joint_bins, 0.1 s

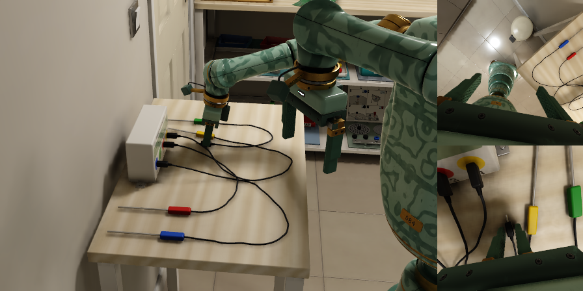R joints -30 64 26 90 89 -84 47, 302 -629 22, 15 -10 -98, -54 -84 0, 20. L joints 124 8 -96 86 -96 110 -139, 412 -21 364, 0 0 -100, 0 -100 0, 110. Torso joints 403. Base. Camera 924 642 878, -39 -75 -53, -89 46 1

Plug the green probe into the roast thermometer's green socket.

129 128 127 127 128 129 128 47 128 128 128 128 128 128 128 255 128 128 128 128
